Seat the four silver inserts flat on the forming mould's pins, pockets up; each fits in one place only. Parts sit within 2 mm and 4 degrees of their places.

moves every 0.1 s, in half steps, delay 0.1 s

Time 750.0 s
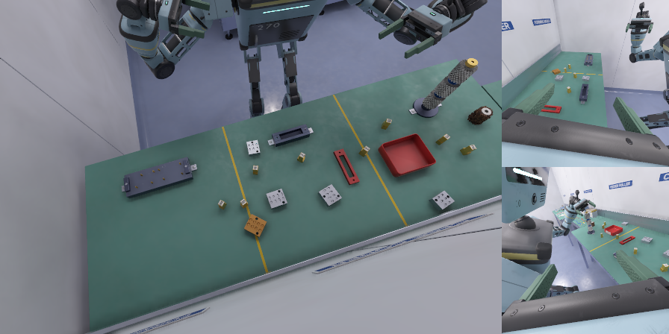C568 R457628424596528493492503400110e393687445 L597637401413531462468522592110e653680470

hold
B503498501
B510493504
B519487507
B528481510
B537476514
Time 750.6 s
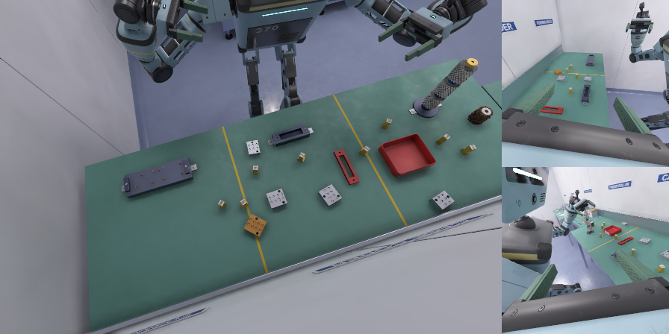C568 R456628417596528495493503400110e392687439 L596637396413531460466523591110e651680467

B543472516
B546469517
B549467518
B549468519
B548469518
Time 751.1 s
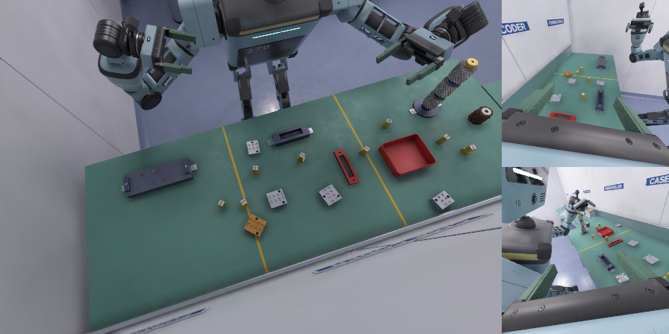C568 R450628385596528501500503400110e385687406 L591637373416531455460522589110e642680450

B544471517
B538474514
B531479512
B523485509
B514491506
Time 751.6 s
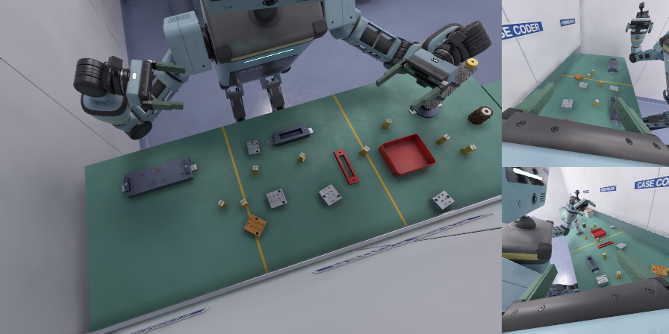C568 R446628358596527507506503400110e380687372 L588637354419531450455522587110e634680432

hold
hold
hold
hold
hold
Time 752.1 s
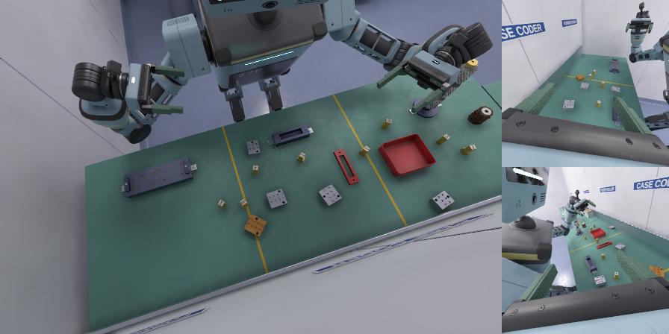C568 R447628356596528507506503400110e380687367 L588637353419531450455522586110e633680429

hold
hold
R521514488500506504500 L520518491503486497500
R545528473498512510468 L542538476508468494468
R562540458498516514500 L559554460514456492500
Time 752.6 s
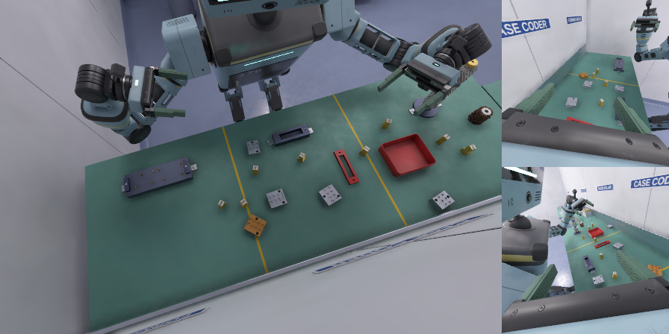C568 R450630353595530504503503400109e380687367 L591640351424533444448522583109e633680431

R571548448499520518500 L567566445517450490500
R574554446502522519500 L568572438518446492500
R579554451502524519500 L570574437519444494500
R581554456501524517500e505462467 L572572441520444495500e501496497
R582552463501524517500e544490438 L575572442520444495500e497502484
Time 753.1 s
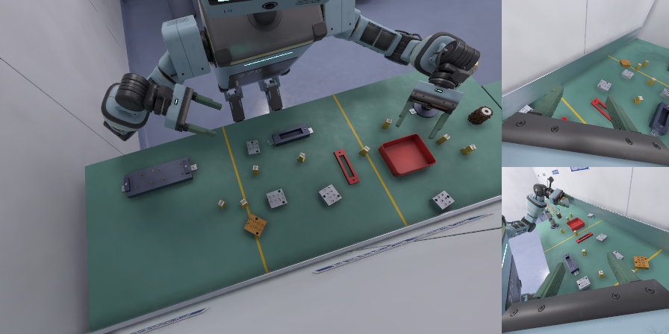C568 R470644340588546486483503401078e376679366 L610658335460549422416515552078e636678440

R585550465503522516500e564496424 L572572441521446497500
R585550470504522518500e571492424 L571570443522446501500
R584550473506524517500e585496426 L570570446521446503500
R584550473506524517500 L570572446520446504500
R586552472506524517500 L569574444520444506500
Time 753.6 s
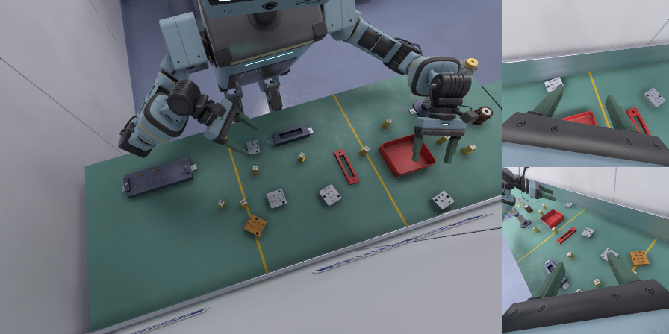C568 R493659331574561471462502408078e393677347 L630678320500564423401508507078e633680431

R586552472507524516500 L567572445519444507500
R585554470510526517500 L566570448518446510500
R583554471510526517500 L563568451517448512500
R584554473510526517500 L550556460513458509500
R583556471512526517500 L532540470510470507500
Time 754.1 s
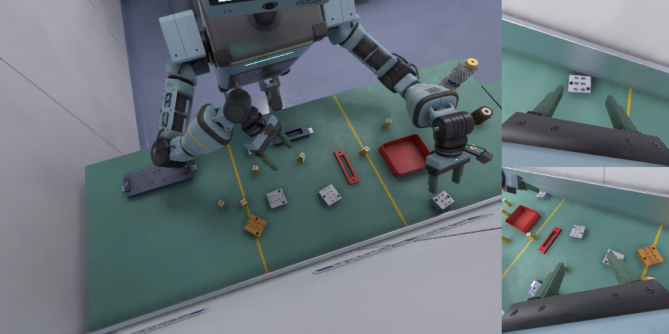C568 R517674323554575462441501419078e423678335 L648697306527577443409501459078e625682411

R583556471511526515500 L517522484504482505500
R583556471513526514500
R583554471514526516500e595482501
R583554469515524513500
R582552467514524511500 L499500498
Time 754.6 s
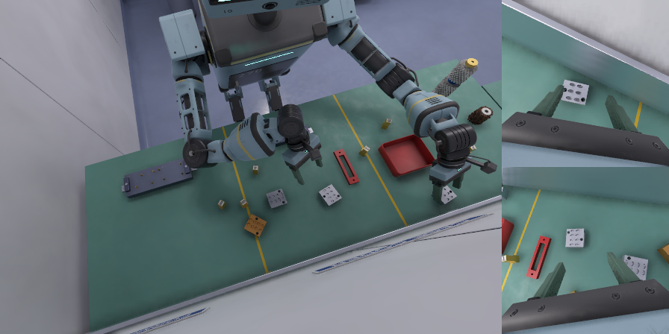C568 R539689315533586462424500435078e450676333 L652701303531580448414500449078e621680404

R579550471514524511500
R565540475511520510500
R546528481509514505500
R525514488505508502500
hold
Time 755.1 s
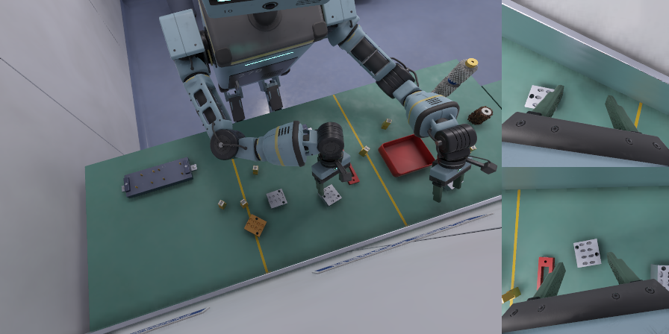C568 R556701309519593467414500450078e473672339 L652701303531580448414500449078e621680404

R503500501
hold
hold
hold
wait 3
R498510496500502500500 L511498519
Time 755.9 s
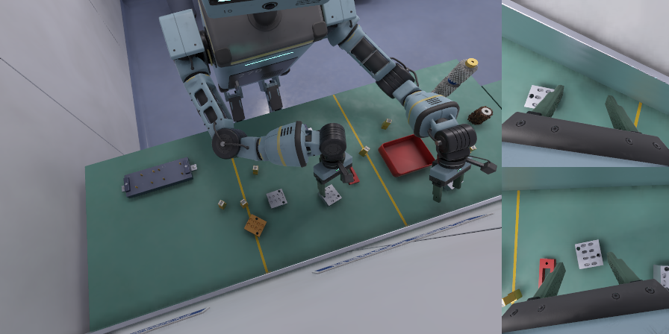C568 R557701308519593468413500450078e474672339 L652701303531580448414500449078e621680404

R497522493 L524496542
R497530493500502500500 L537494562
R500534491 L545498570
R502534490 L544526553
R504530489 L536558525
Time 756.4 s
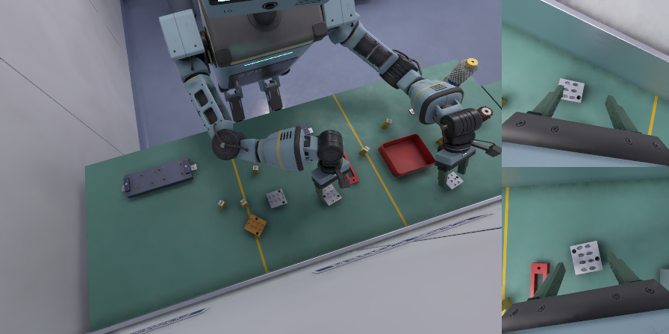C568 R556708306518593467413500451078e473674340 L660701317531579448414500449078e627681416

R505524491 L523566503
R504518494 L514556492
R503516497 L506542489
R501514497 L505528491
L505530491
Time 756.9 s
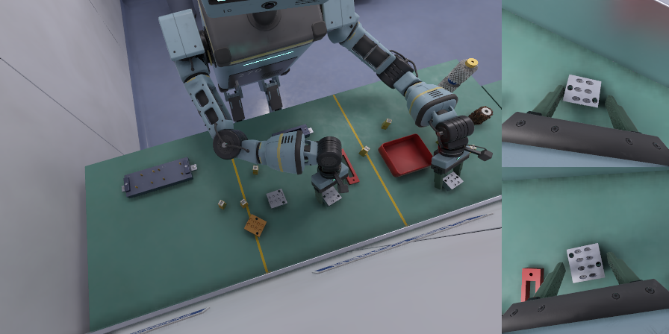C568 R557713305518593467413500451078e474676341 L665713317531579447414500449078e627685419

R504506494
hold
hold
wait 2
R505504496
R508506494
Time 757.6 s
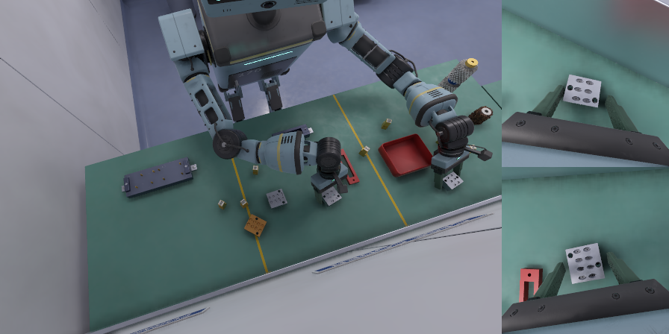C568 R557714305518593467413500451078e474677341 L665713317531579447414500449078e627685418

hold
hold
hold
L505514491
L507502492
L511496495
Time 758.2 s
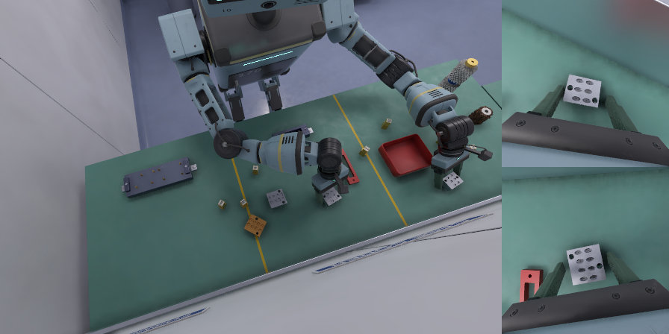C568 R557715304518593467413500451078e474676341 L665713317531580448414500449078e627685418

L511494499
L505492502
L503496501
hold
hold
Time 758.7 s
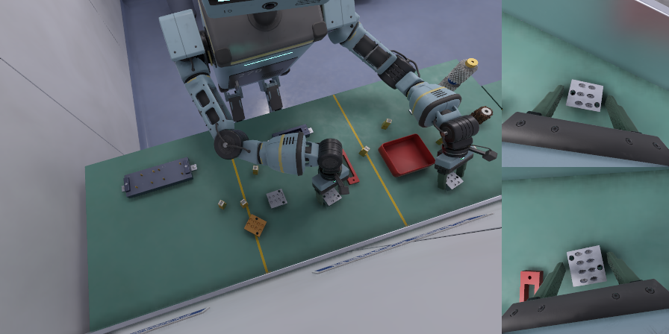C568 R558715304518593467413500451078e475676341 L667712317531580448414500449078e627684418

R500500500500502500460 L500500500500500500460
R500500500500502500460 L500500500500500500460
R500500500500500500460 L500500500500500500460
R500500500500500500460 L500500500500500500460
R500500500500500500490 L500500500500500500490
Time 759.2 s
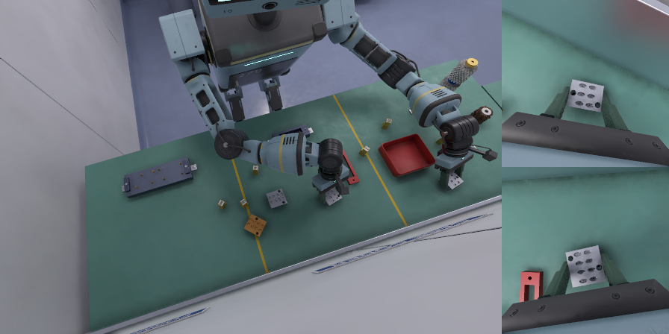C568 R558715304518593467412500452056e475676341 L667712317531580448414500449056e627684418

R500500500500500500490 L500500500500500500490
R500500500500500500490 L500500500500500500490
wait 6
R496500502
R495498504
hold
R500498500
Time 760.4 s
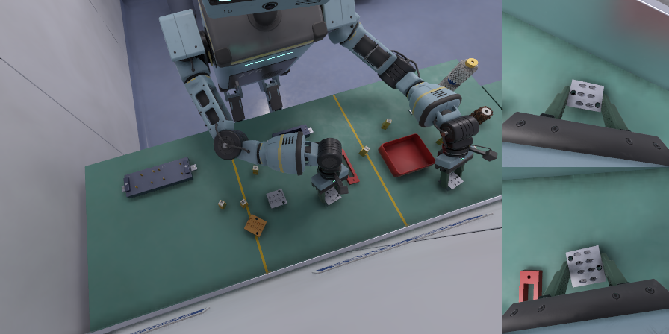C568 R557715305518593467412500452056e474677341 L667712317531580448414500449055e627684418

hold
hold
R500470500 L498472501
R498440501500498500500 L494444501
R492416497500494500500 L470432501e502490495
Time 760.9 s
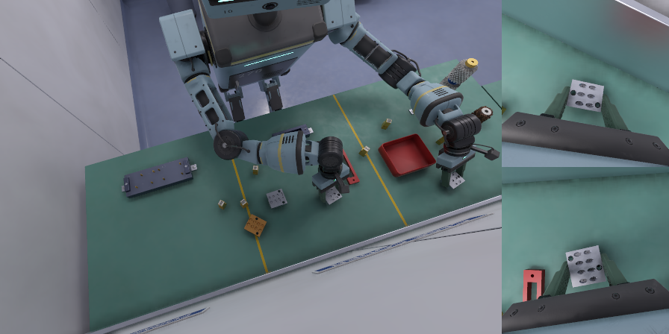C568 R557710304518593467412500452056e474676341 L667708317531580448414500449055e628683418

R480412494500486500500 L439440501
R459430483500466500500 L415454501
R437458474501450502500 L401468504
R428472467501442502500 L393480502500504500500
R427472465498442501500 L391482501500510500500
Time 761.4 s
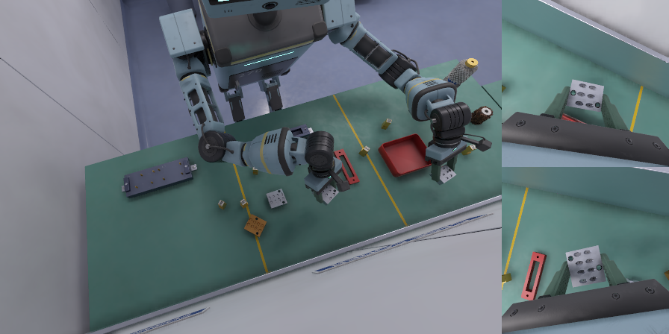C568 R547693300527593474431500428056e465668334 L646695317531579448414500449055e627682417

R427470465498442501500e431492483 L391484501500516500500
R427468465501442502500e442490489 L393484501500518500500
R424470464501442502500 L392486499501522502500
R425472466499442503500 L390486500501526502500
R426474468499442503500 L387486499500526500500
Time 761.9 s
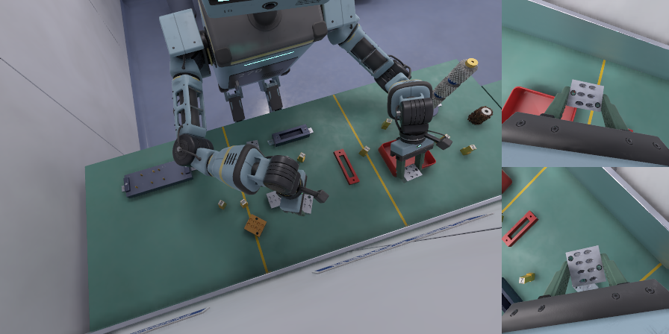C568 R526684290536593493480500402056e446665329 L616691318521580443406500465055e624686414

R429476471499446503500 L390486500500528500500
R444484477499456503500 L390486500500530500500
R460490485498468501500 L390488500501532502500
R479494492498482501500 L390488500501534502500e466510463
L388490500500536500500
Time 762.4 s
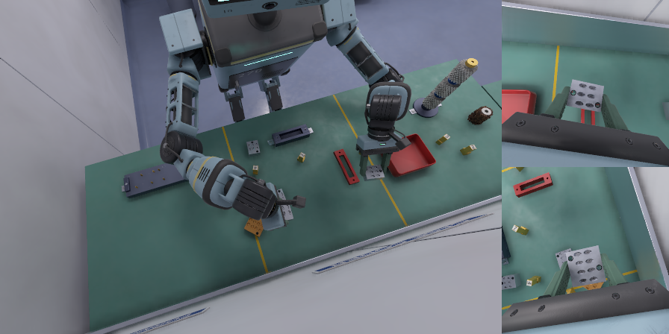C568 R511680284536593508521500402056e439659328 L585687317505580440400500492055e618687405

L387490499500538500500
L387490499501542502500
L388492500501548502500
L386494501498552501500
L389494502498554501500
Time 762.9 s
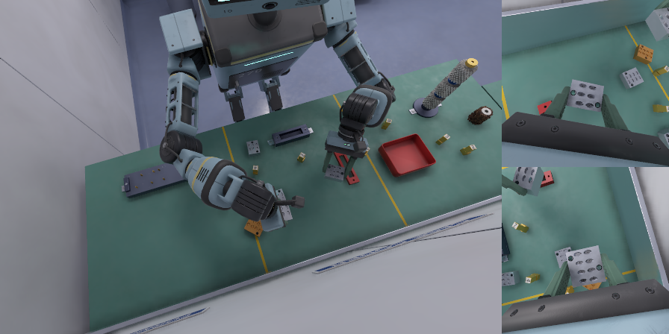C568 R511679284536593508522500402056e439658328 L554685317480580444406500533055e608688394

L395494502501552502500
L418494502501542502500
L442498502498532501500
L472498502498516501500
hold
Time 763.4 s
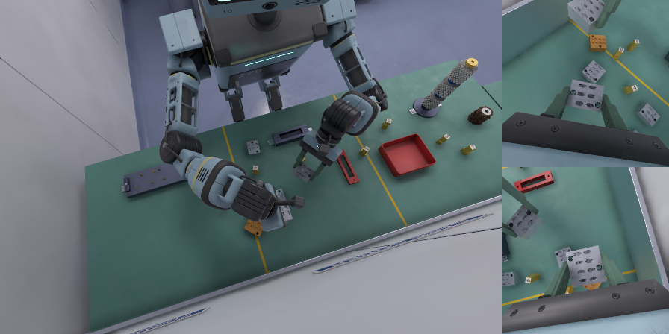C568 R511679284536593508522500402056e439658328 L531684317460580455426500567055e598686386

L501500502
L500500500500500500500
hold
B499498496
B498493490
B497488484
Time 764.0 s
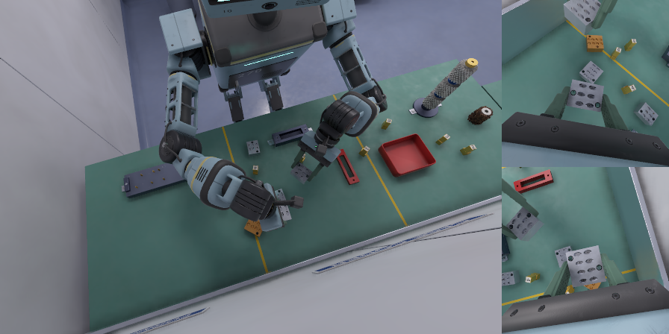C568 R509679284535593507521500402056e438658328 L529684317459580456427500568055e597686385

B496483477
B494478471
B493474466
B492471461
B492469457
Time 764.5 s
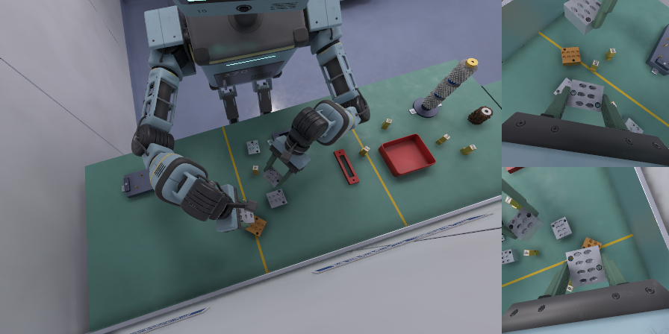C568 R480679283536593503511500401056e417658334 L503684314455580460434500575055e580686375

B491467454
B490465452
B490464451
B490465452
B490465453
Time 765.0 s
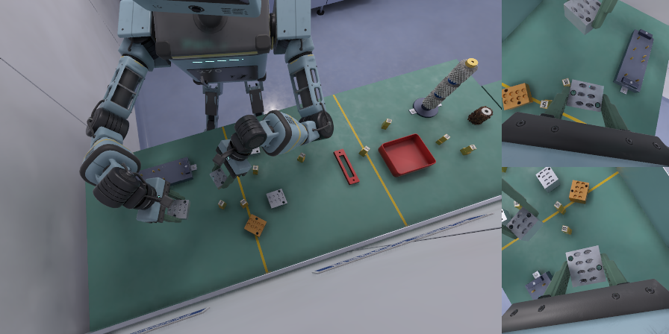C568 R430679288536593497492500400056e378658349 L459684314448580469449500586055e547686361

B491467454
B492469457
B492472461
B493475466
B495479471
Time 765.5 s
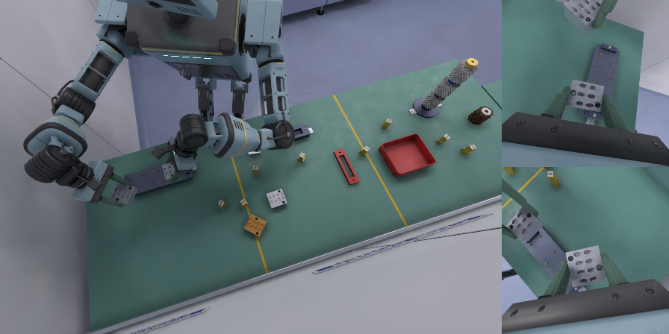C568 R386679301535593491476500403056e345658371 L419684322444580478464500593055e513686354

B496483477
B497487483
B498492490
hold
hold
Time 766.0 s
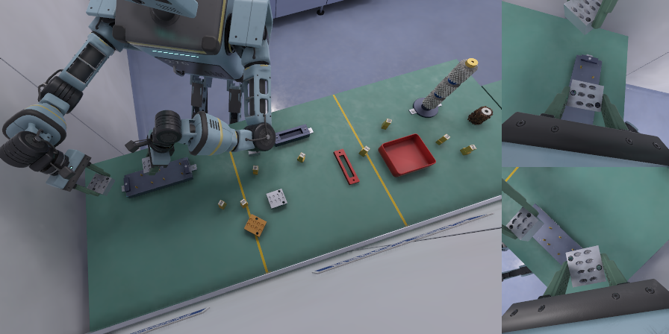C568 R369679309535593488469500405056e330658383 L403684327443580482471500596055e496686352

hold
hold
hold
hold
hold
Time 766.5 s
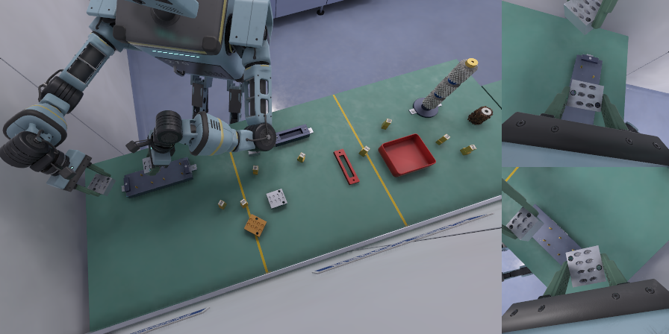C568 R370679309535593489469500405056e330658382 L404684327443580482471500596055e496686352

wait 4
L490516498
L476534496
L466548493
L462554493
L467550495
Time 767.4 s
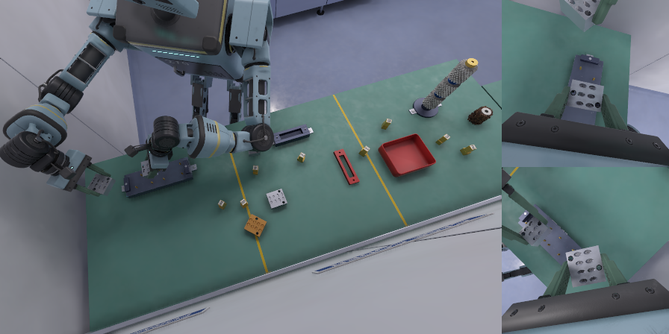C568 R370679309535593489469500405056e330658383 L399691326443580482471500596055e494688353

L476536496
L488526497501500502500
L496524502
L501524502
L502522499
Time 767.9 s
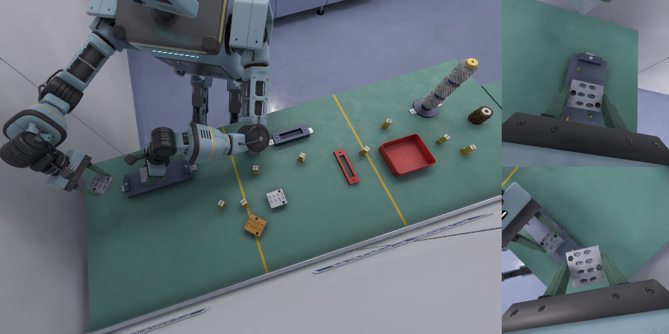C568 R370679309535593489469500405056e330658383 L394702325442580483471499596055e491692356

L502520499
L501520502
L501514502
hold
hold
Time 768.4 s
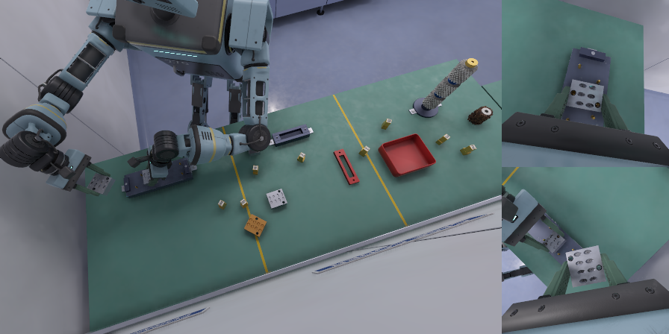C568 R369679309535593488469500405056e330658383 L393706325442580482471500596055e492694357

hold
L501508502502500499517
hold
hold
hold
